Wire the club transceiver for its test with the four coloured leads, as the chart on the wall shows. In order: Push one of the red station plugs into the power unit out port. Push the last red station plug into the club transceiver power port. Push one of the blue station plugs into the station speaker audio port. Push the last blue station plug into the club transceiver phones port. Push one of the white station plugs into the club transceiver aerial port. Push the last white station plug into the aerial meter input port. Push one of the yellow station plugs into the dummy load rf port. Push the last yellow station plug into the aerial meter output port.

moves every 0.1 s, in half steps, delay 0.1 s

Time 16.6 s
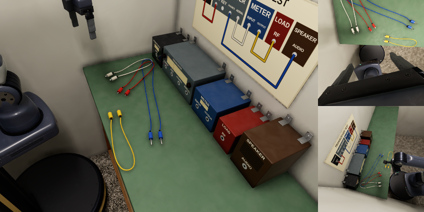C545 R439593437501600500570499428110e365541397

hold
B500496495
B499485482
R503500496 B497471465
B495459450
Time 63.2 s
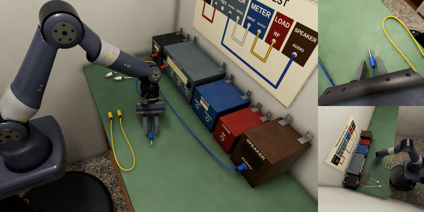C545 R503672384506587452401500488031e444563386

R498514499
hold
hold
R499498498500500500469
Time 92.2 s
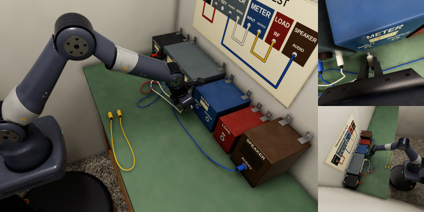C545 R542665415538591518542500409016e452568381

R512498503
R508500502
R508500502
R509498505
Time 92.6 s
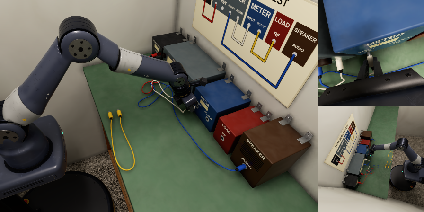C545 R545666415538591518542500409016e454570381

R513498506
R518500509
R520500510
R520500510
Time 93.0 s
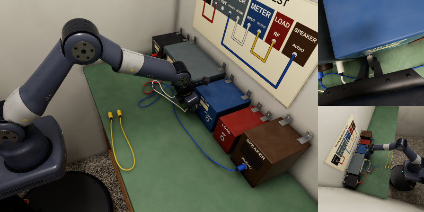C545 R547666416538591518542500409016e456572382

R519500507
hold
hold
R504500501
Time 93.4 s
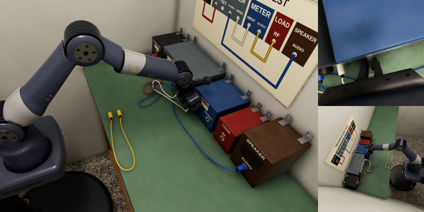C545 R548666417537591517542500409016e457574382

R495500497
R493498496
hold
hold
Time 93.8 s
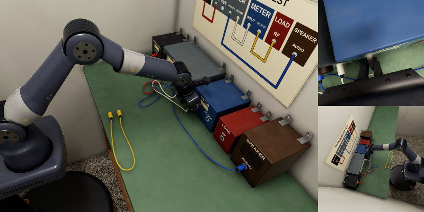C545 R548666417539590518542500409016e456572382

R495498497500500500515
hold
hold
hold
R494496498
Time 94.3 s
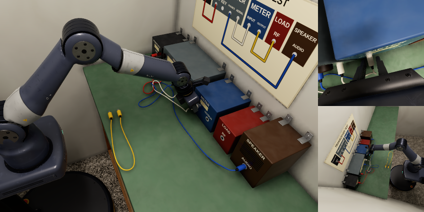C545 R548666416539590518542500409031e455572382

R487486494
R468470487500498500500
R445454481500492500500
R423452479501480498500
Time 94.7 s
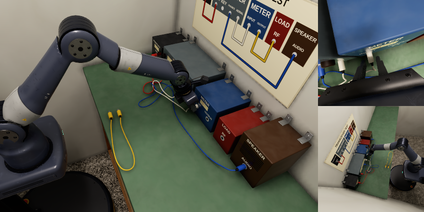C545 R545663415539590518543500410031e452568381

R403460482502466499500
R390474487502452499500
R382488493503442497500
R376496498505436497500
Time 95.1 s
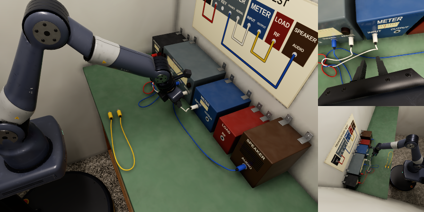C545 R525655412535590528563500422031e438556375

R378498498507434498500
R378498498507434498500
R378498498506434500500
R378498498506434500500
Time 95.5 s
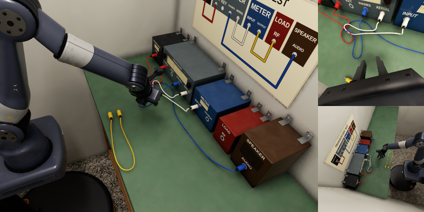C545 R499654411520587544592499460031e425548369

R378498498506432500500
R380504499506434502500
R385514498506438502500
R403524499506446502500
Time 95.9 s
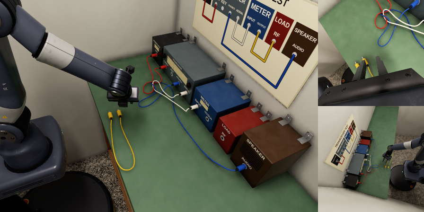C545 R473655411497586552600499507031e417545366

R430534498503460503500
R459534497501476502500
R482524499501490502500
R494514498
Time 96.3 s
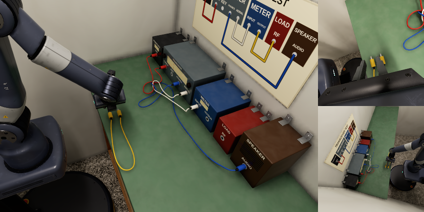C545 R457661410481584550593499537031e419546367

hold
hold
hold
R501510498500502500500
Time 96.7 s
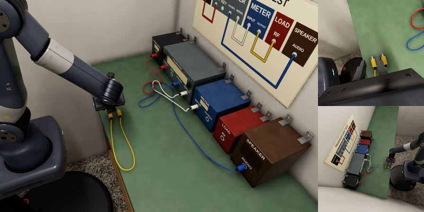C545 R457663410480584550593500538031e420546368

R501524496500504500500
R502544494500504500500
R503556497500504500500
R501548498
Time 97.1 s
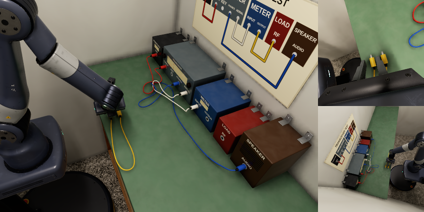C545 R457670410481584551594500535031e425548369

R499530498
R499514498
hold
hold
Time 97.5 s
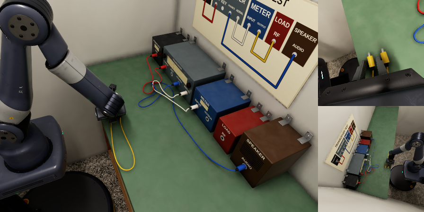C545 R457676410481584551594500535031e432552370

R498498499500500500469
hold
hold
R501500498
hold
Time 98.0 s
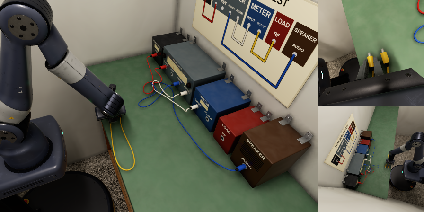C545 R457676410481584551594500535016e432552370

hold
hold
hold
R500486500
R502468499
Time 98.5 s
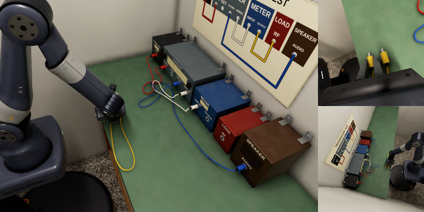C545 R457676410481584551594500535016e432552370

R510442494500504500500
R523422490500512500500
R551422479500524500500
R580436466500536500500
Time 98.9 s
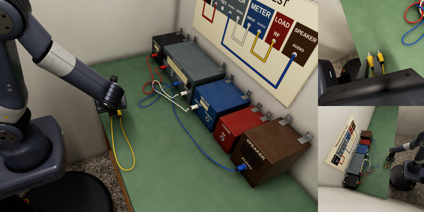C545 R461662408485584552596500528016e422547367

R601464457500546500500
R614484454500552500500
R617496451500554500500
R619500449501554498500
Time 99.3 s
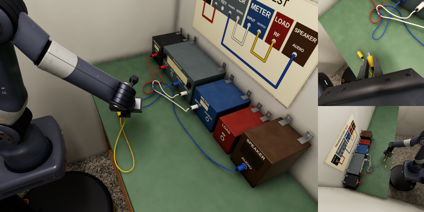C545 R483655399503584554600501494016e421546363

R619502449499554498500
R617502451498554499500
R617502449500556500500
R615502448499554498500
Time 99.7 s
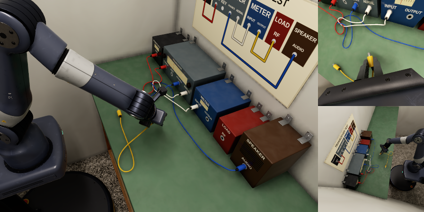C545 R509655388524584549589501455016e431550360

R615502448499554498500
R617504451498554499500
R622512454498552499500
R622522462499548498500
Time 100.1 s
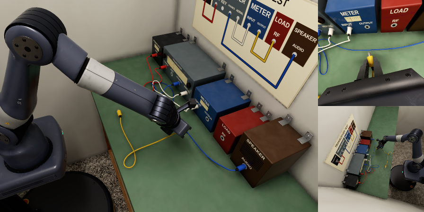C545 R535656377541584535565500424016e441556358

R608536477501540498500
R589544493501528498500
R557536503499514498500
R527524507
